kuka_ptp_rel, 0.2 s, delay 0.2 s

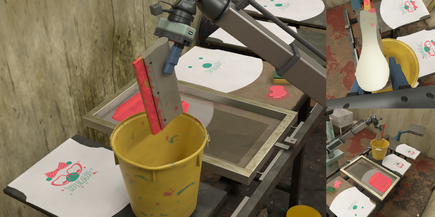R joints -30 130 198 211 28 -104 141, 673 479 483, 8 58 -81, 99 -14 0, 34. Camera 1 1410 1091, 50 -68 -54, -83 -56 -6

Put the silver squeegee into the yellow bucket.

PTP_REL {A1 -0.26, A2 -1.62, A3 -4.5, A4 -4.6, A5 0.31, A6 1.15, A7 -0.59}
GRIP(0.7)
